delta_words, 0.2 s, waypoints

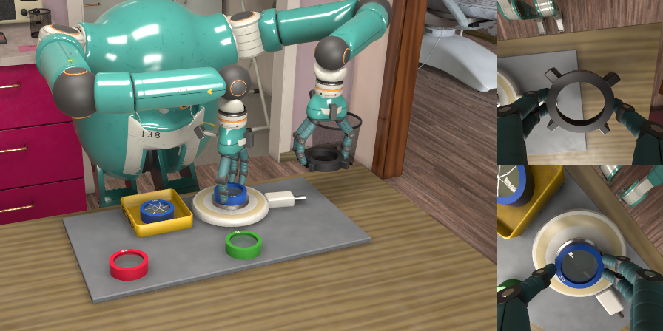R -16 655 1262, 0 100 1, 31 -1 95, 63, tips 0 -42 145, 12 38 146, -12 38 146. L 187 615 1356, 0 100 0, 97 0 26, 84, tips 0 52 145, 12 -48 147, -12 -49 146. Base. Camera 719, 1 43 90, 100 -3 0

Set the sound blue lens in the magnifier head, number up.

R down 6 close 15t500513498i500489499m500489498 L right 0 close 15t500462495i500530496m500531496 B500500500
